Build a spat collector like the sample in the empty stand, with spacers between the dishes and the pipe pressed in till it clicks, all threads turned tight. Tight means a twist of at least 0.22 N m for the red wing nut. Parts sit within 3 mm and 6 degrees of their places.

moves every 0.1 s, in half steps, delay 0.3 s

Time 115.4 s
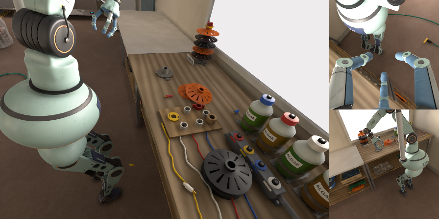C542 R432569471459572445453535581060t500462647i533519647m467519647e444476439

R486500505
hold
hold
hold
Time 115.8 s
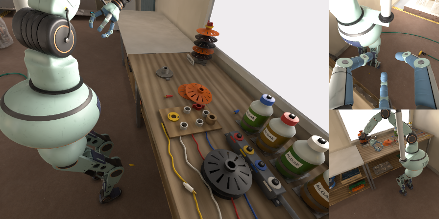C542 R426569474451562439451539578060t500462647i533519647m467519647e444480444

B497502502
B490508507
B480516514
R493500500499500498500 B470523521
B464527525
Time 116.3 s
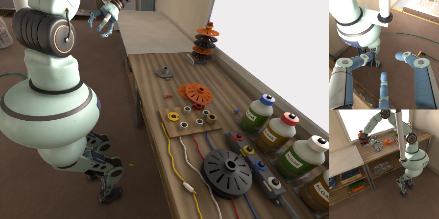C542 R425569474451561439451539578060t500462647i533519647m467519647e441480444

B462528526
B464527524
B470523521
B480516515
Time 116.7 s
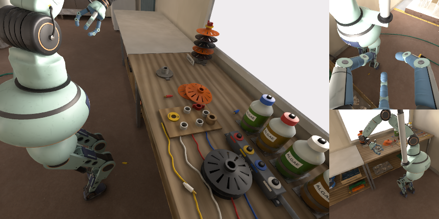C542 R402569475455561435446539575060t500462647i533519647m467519647e418480447

B491507507
hold
hold
hold
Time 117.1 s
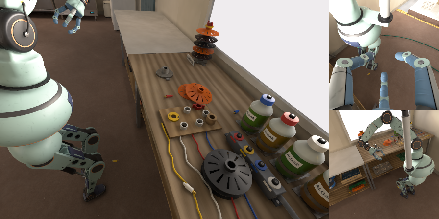C542 R381569475459562433442540571060t500462647i533519647m467519647e403480447

hold
hold
hold
hold
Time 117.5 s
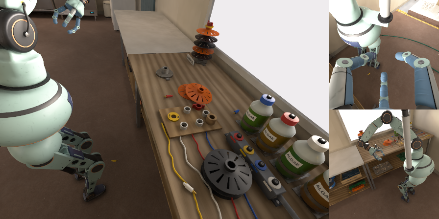C542 R383569475459561433442539572060t500462647i533519647m467519647e404480447

R500504500
R499512498e500514500
R499522498e500526497
R496528498e501536494
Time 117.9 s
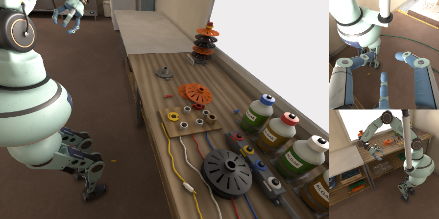C542 R383569475459561433442539572060t500462647i533519647m467519647e404480447

R497534500500500500500e501542494
R500542500e500548497
R501550502e503550500
R501546502e503546500
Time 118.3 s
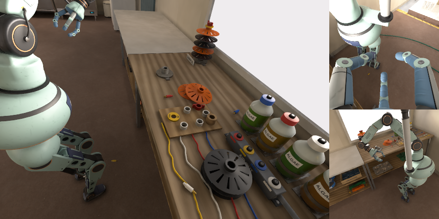C542 R382575474459561433442539571060t500462647i533519647m467519647e404488447

R501540502e502542499
R500538500e502540499
R500540500e502540499
R501542502e503542500
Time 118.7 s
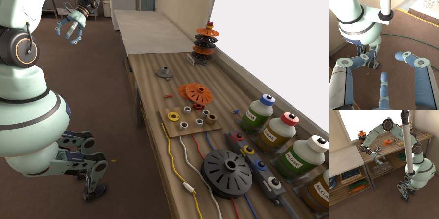C542 R382585475458561433442539571060t500462647i533519647m467519647e404498447

R501538502e502538499
R500536500e502536499
R500540500e503538500
R500540500e503540500
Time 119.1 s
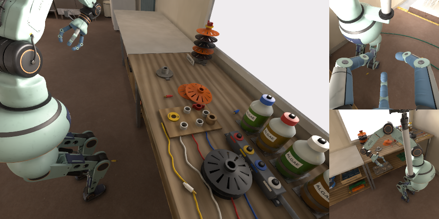C542 R382594475459561433442540571060t500462647i533519647m467519647e404507447

R501540502e503540500
R501540502e504540499
R500542500e506540501
R500544500e506542501
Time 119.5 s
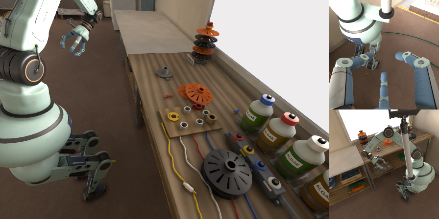C542 R382603475459561433442540571060t500462647i533519647m467519647e405516447

R500542500e506542501
R502542499e507542500
R502542499e507542500
R501542502e508542501
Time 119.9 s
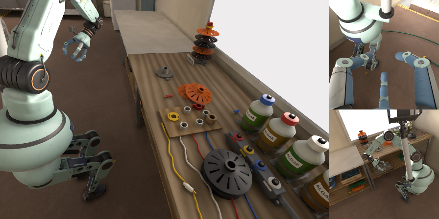C542 R383612475459561433442539571060t500462647i533519647m467519647e406525447

R500540503e508542501
R500540500e507540500
R499540498e507538500
R500538500e507536500
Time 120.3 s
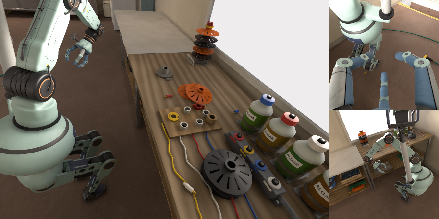C542 R383622475459561433442540571060t500462647i533519647m467519647e408535447

R500532500e506532498
R499526498e505528496
R497516500e503518498
R500508500
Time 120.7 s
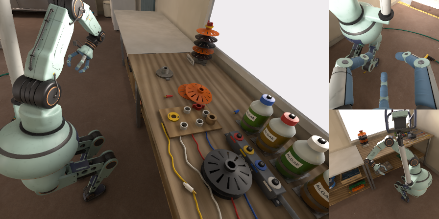C542 R383630475459561433442540571060t500462647i533519647m467519647e409543447

hold
R500502500
hold
hold
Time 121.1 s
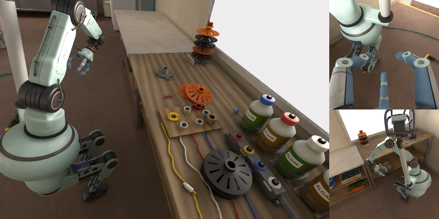C542 R383633475459561433442540571060t500462647i533519647m467519647e410545447

R507516502504502495500
R515534504507506490500
R525556507513508483500
R534576509517512475500
R537588510521516467500
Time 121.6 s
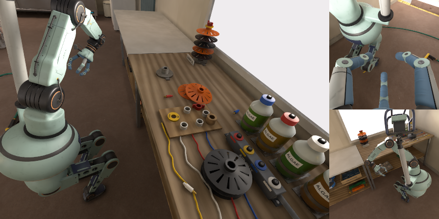C542 R383636475459563434444540573060t500462647i533519647m467519647e410545447

R540594510526520461500
R541596512531522455500
R540594510533524451500
R540596510535526447500
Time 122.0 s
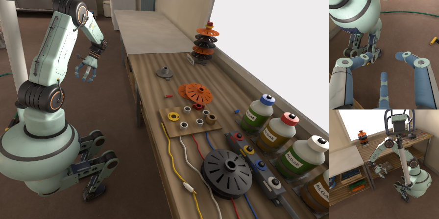C542 R391654477468579447461540583060t500462647i533519647m467519647e412546447

R537596510535526447500
R532588509533524451500
R529580509531522455500
R528580507531520457500
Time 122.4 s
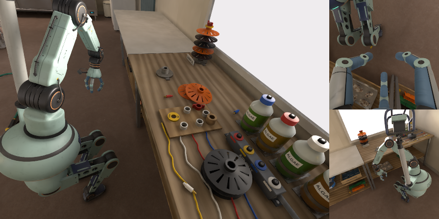C542 R401676480494596472491528596060t500462647i533519647m467519647e410547448

R526582508527520460500
R529586509526520458500
R534592512528520457500
R538598514529520459500
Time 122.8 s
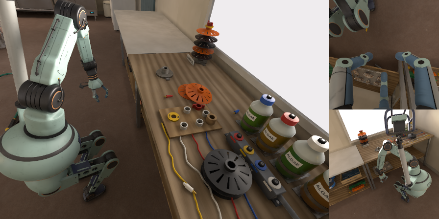C542 R409694482524597491514505599060t500462647i533519647m467519647e406556458

R541602515525516464500
R541600515522512469500
R540594513516510478500
R534582512509506486500
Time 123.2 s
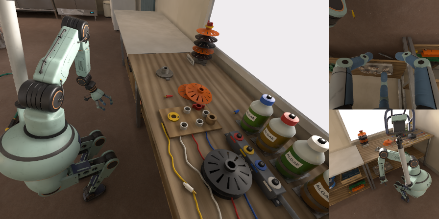C542 R418715485552586503527481595060t500462647i533519647m467519647e400580472

R527560510
R516536505503500498500
R510516503
hold
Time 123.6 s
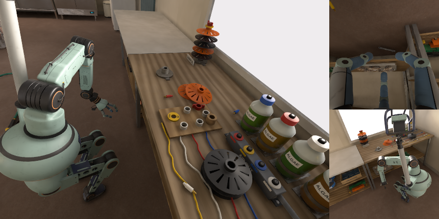C542 R426734488563577506529469591060t500462647i533519647m467519647e401602477

R500500500
hold
B499500500
B490504500
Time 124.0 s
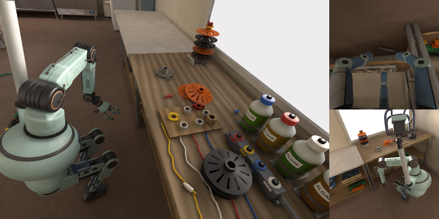C542 R427737488564577507529468590060t500462647i533519647m467519647e402604477

B476510500
B463515500
B458517500
B462515500
B475510500
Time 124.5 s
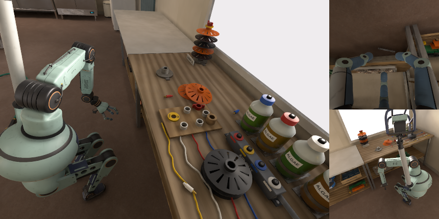C542 R420737486564577507529468590060t500462647i533519647m467519647e392604475

B490504500
hold
hold
hold
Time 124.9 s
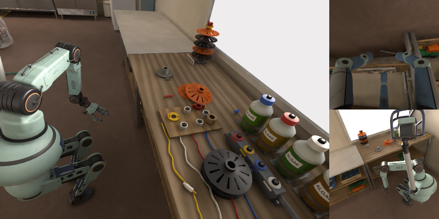C542 R405737481564576507529468590060t500462647i533519647m467519647e380604471

hold
hold
R506504491498506501500t500507500i493496500m506497500
R511510482498514501500t500512500i489493500m511494500
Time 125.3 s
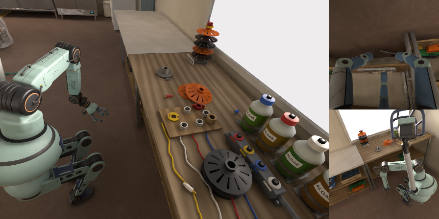C542 R406737482564577507529468590060t500462647i533519647m467519647e381604471

R520522463498526504500t500511500
R528532444498540507500t500504499i494496498m506497499
R532540429497554510500t500503500i497498499m503498500
R532544419496564511500t500505499i493496498m506496498
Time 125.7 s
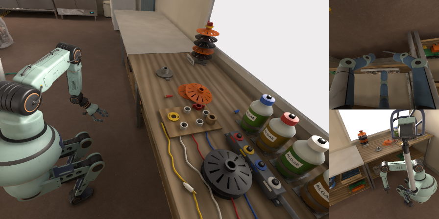C542 R409739477563578499539469587040t500472647i524514647m475514647e383606471

R525546417498568511500t500502501i500500501m501499501
R518548420502572509500t500504499i494497498m507496498
R511548427503572508500t500498501i503502501m498501501
R507546435504572509500
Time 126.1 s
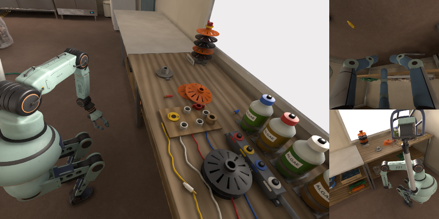C542 R415749459550582472576475560029t500477646i519511646m480511646e394613469

R502544446506572508500
R502544456508572504500t500499500
R504544465508570501500
R504542472510570500500
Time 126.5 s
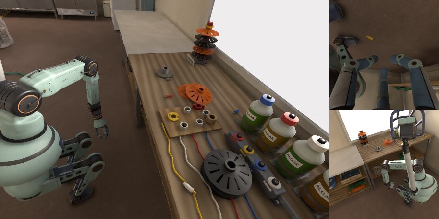C542 R415760444523585454597479510033t500475647i521512646m479512647e407621464

R509542478512572499500
R514542485512572496500
R522542489512572493500
R528540494511570492500
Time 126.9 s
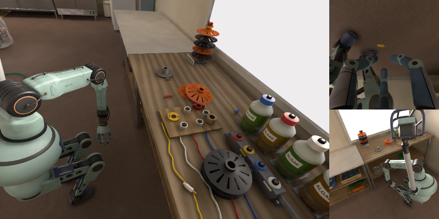C542 R415769437498589454588480456034t500475647i522513647m478512647e419628457

R535540494512570489500
R542538493512568489500
R544534492512560489500
R542528493509550488500
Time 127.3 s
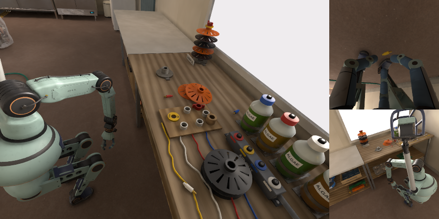C542 R421779436482593468550481415034t500475647i522513647m478512647e429635448

R531518495504534492500
R519510496502520493500
R510504497502510496500
hold
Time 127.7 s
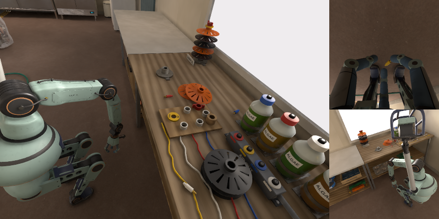C542 R429785435480596481513484402034t500475647i522513647m478512647e436639439

hold
hold
R489504488
R478510477
R469514465
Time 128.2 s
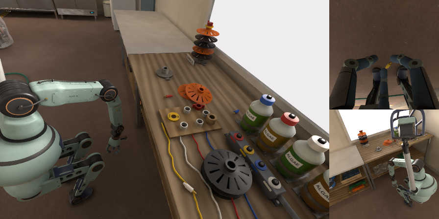C542 R431786435481597483508484402034t500475647i522513647m478512647e437639439

R466514461
R462516459
R463514460
R469512465
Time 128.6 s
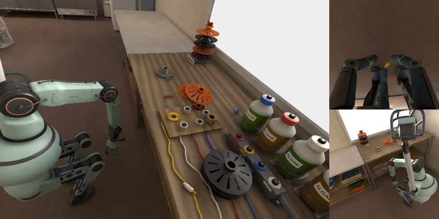C542 R426788429481597483509484402034t500475647i522513647m478512647e437642438

R478510474
R488506487
hold
R500500500
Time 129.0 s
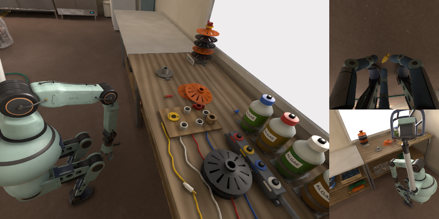C542 R418791421481597483509484402034t500475647i522513647m478512647e436645436

hold
hold
R492506496504500499500t500501500i499500500m501500500
R489512486505498496500t500505498i494496497m507497497
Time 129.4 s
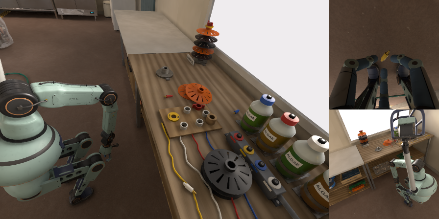C542 R417791420481597483509484402034t500475647i522513647m478512647e436645436

R491516477504496492500t500503499i496498499m504498499
R489518481508496487500t500508497i490494496m510494496
R489520488509498488500t500499501i502501501m497501501
R488524491508498494500i503502502m496502502
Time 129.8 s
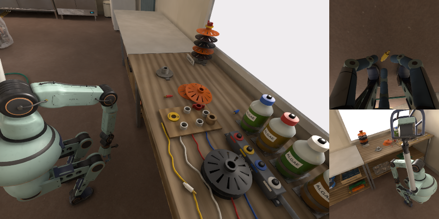C542 R416793418482597486509487401028t500478646i519511645m482511645e436647435

R494524495
R496520498
R499512498
hold
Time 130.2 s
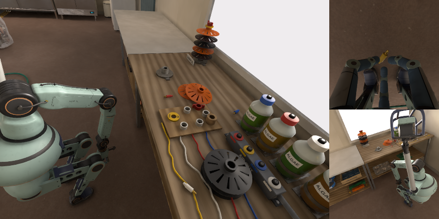C542 R414798416489599491510492401027t500478646i518511646m482510646e435653433

hold
hold
Rt500510500i491495500m510495500
Rt500502499i497498498m504498498
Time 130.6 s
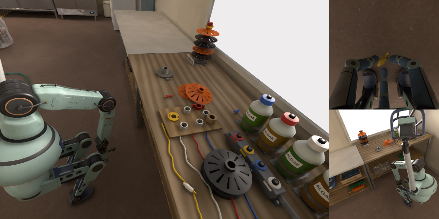C542 R414800415489599491510492401029t500477646i519511647m480511647e434654433

Rt500503500i497498500m503498500
Rt500505500i496497500m504497500
Rt500504501i497498501m503498501
Rt500505500i496498500m505498500
Rt500501499i498499499m502499499
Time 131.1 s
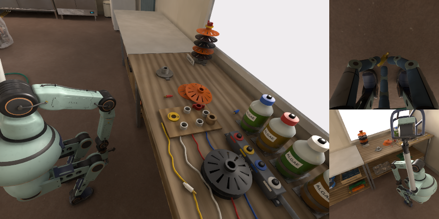C542 R414800415489599491510492401019t500482646i515509646m485508646e434654433

Rt500504497i494496496m506497496
Rt500504497i494496496
hold
Rt500500501i501500500m499500500
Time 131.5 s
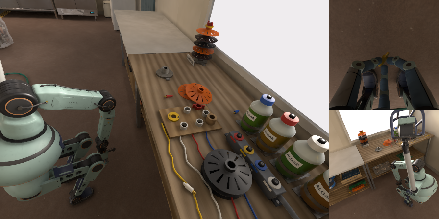C542 R414800415489599491510492401011t500486646i512507647m489506647e434654433

Rt500499501i501501501m499501501
Ri501500501
Rt500501500i499499500m501499500
Rt500502499i497498499m503498499
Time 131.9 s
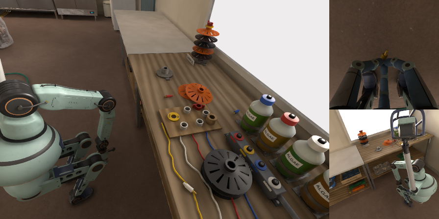C542 R414800415489599491510492401003t500489645i508505644m492504644e434654433

Rt500503499i496498498m504498498
Rt500502499i498499499m502499499
R500500500t500502499i498499499m502499499
R500498500498504504500t500501500i500499500m501500500
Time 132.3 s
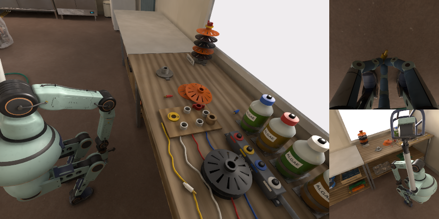C542 R414800415489599491510492401003t500489645i508505644m493504644e434654433

R501494502496510508500t500496501i504502501m496503501
R500494503496514511500t500491502i509505502m491505502
R498494501494512509500t500491501i509506502m490506502
R502496499495508506500t500494501
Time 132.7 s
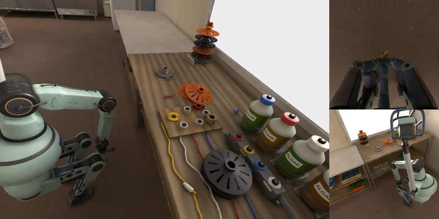C542 R414800415487599490508491401001t500490645i507504644m493504644e435653432

R502498499496506505500
hold
hold
R498500501
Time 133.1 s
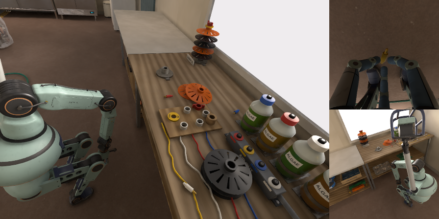C542 R414799415481597487501488401022t500481646i516510646m483510646e436653432

hold
R500500500
R500500500500500500500
hold
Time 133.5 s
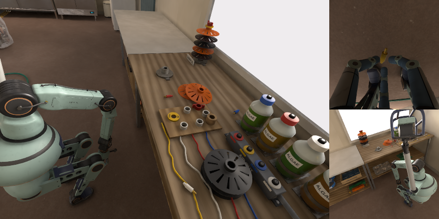C542 R414799415480597487501487401024t500480647i517510646m483510646e436652432

hold
R502496499t500502500i499499500m501499500
R504492499t500503499i497498499m503498499
R506484501498498501500t500506498i493496497m507496497
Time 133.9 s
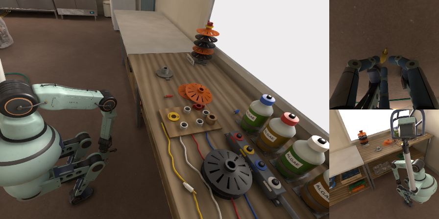C542 R414799415480597487500487401024t500480647i517510646m483510646e436652432

R506476498496498501500t500502499i498499499m502499499
R503478488491494502500t500499501i501501501m499501501
R502484476488492504500
R499488468486494505500
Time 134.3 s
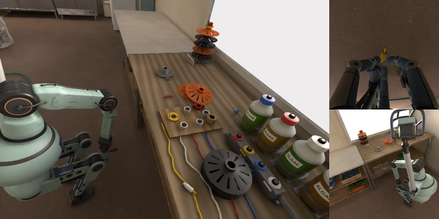C542 R414796415480597486501486401014t500484645i513508645m487508645e437649432

R498492464484496505500
R500494463480500507500
R499496466480506510500
R497502480483516515500i501500500
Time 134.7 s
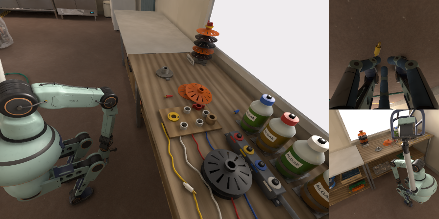C542 R415792409478595477506478403019t500482647i515509646m485509646e438648432

R496508498489522518500
R495512516496522518500
R497514530503520515500
R502512536508518511500
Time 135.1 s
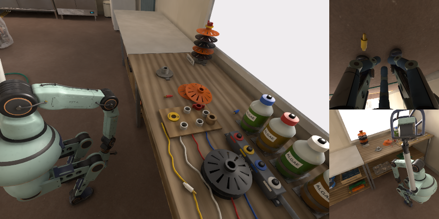C542 R414792403467589467501466406019t500482647i515509646m485509646e439651428

R503512535509514508500
R505510531509512506500
R506508525509510506500
R505506516
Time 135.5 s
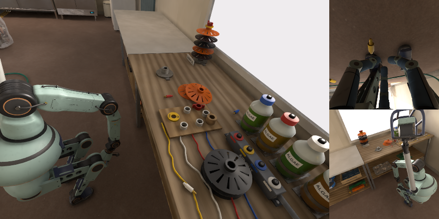C542 R413795411454585476491468406020t500482647i516509646m485509646e439656425

R503504510504502502500
R501500504503502500500
hold
R500500500
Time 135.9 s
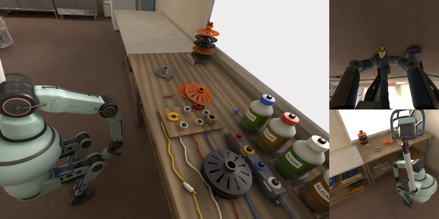C542 R414796416450585482487473405020t500482647i516509646m485509646e439657424

hold
R500502500
R501508502
R501514504
R500514503
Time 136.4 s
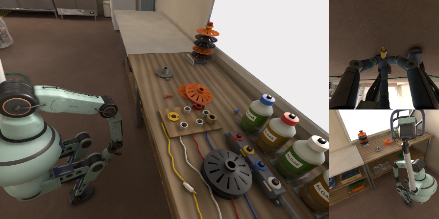C542 R414796416449585484487473405020t500482647i516509646m485509646e439657424

R500514500
hold
hold
hold
